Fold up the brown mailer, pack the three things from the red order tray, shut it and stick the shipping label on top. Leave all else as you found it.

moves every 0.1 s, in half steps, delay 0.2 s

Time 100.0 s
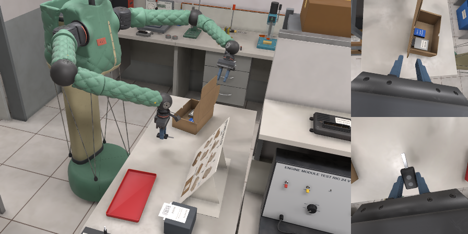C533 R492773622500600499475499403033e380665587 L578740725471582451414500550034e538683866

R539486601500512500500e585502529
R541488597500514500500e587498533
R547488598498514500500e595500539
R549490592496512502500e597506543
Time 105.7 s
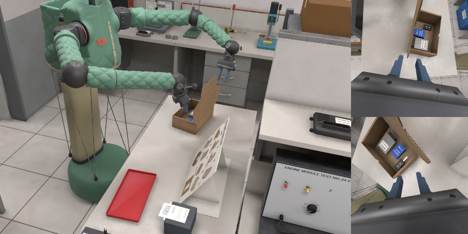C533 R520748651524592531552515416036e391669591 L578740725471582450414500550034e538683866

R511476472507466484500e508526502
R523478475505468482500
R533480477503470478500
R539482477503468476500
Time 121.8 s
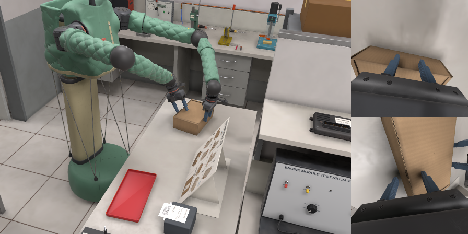C533 R520780695542588478578453459060e439659621 L557781678493600504452500412050e542697799

R490468498 L527494517500498500500
R484438495 L553488534500498500493e502496508
R482418495 L552472554498498496500
R478426491e474454489 L532454561496500494486
R477452455498500496500e455470470 L522446569496500494500
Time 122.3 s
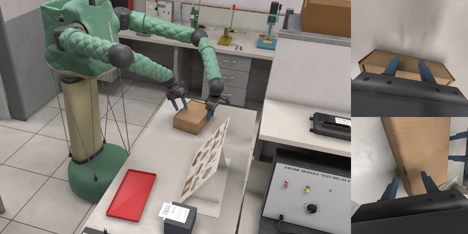C533 R519774694542588478578453459060e436655620 L563780682492600504453500412050e543696802

R475482417496498492497e436494452 L518444567498500494494
R472500391496498490500e420510439 L516446567498500494500
R474500387496496490500e412528435 L514448558498500494500
R476500391496496490496e404556433 L507466536498500496500
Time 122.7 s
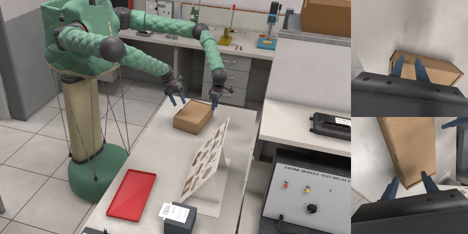C533 R514764686544587477577450460060e426647613 L569770696497600501453500412030e545690817

R473500395496498490496e396564435 L500488514
R472502393494498490500
R475496395494498490500
R475496395496498490500e403546461
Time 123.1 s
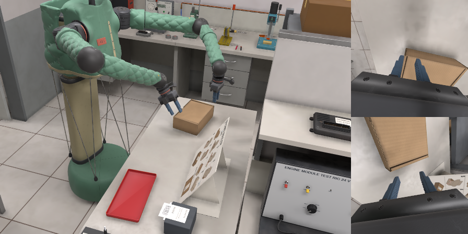C533 R510764662551583476574444463053e404656597 L570763704500600500453500412030e545686827

R473498395496498490497e399550463
R472500393494496490500
R473498395494496490500
R473498395496498490500
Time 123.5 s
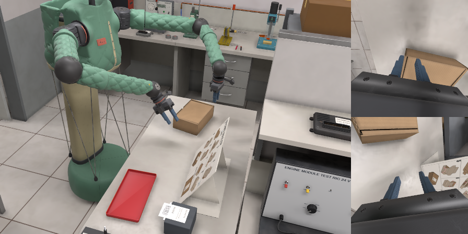C533 R505765639557578475570438466050e381663588 L571763704500600500453500412030e545686827

R475498395496498490496
R475498397494498490500e434530492
R475496399494498490500e436534494
R473498395494498490500e440526496
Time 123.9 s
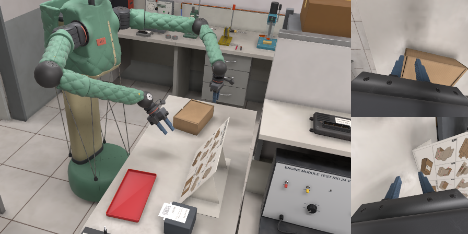C533 R500765616563573474566432469046e362666584 L570763704500600500453500412030e545686827

R475496397494496490497e454512498
R475496397496496490500
R475496397496498490500
R473498395494498490500
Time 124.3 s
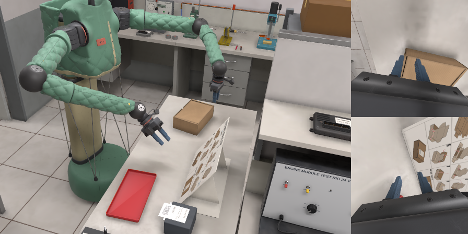C533 R496765593569567473562426473043e346671583 L570763704500600500453500412030e545686827

R475496397494498490496
R473496395496498490500
R475494399496498490500e500506500
R473496397494498490500
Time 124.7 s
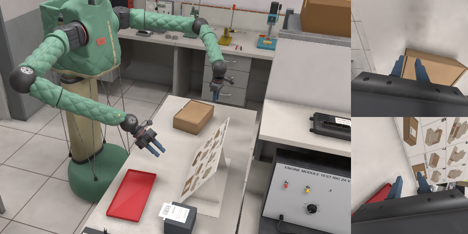C533 R491765570574561472557421477039e336674583 L570763704500600500453500412030e545686827

R473494397494496490496
R473498399494496490500
R475496397494498490500
R473496397496498492500
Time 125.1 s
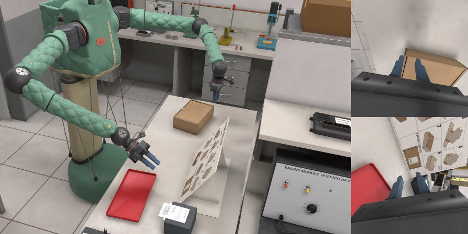C533 R486765547579555473551416480035e331675584 L570763704500600500453500412030e545686827

R475494399496498492497
R475492397494498490500
R473498397494498490500
R481502405494498488500
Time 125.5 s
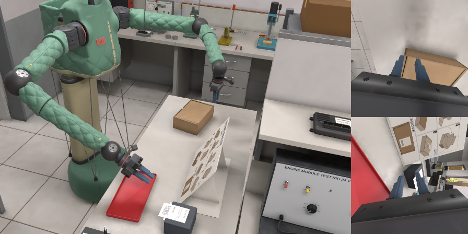C533 R481765525583549473546413484032e331677584 L570763704500600500453500412030e545686827

R495508416494498486494
R524528439495500484500e584578499
R549542462493502482500e598586505
R545532485494502486500
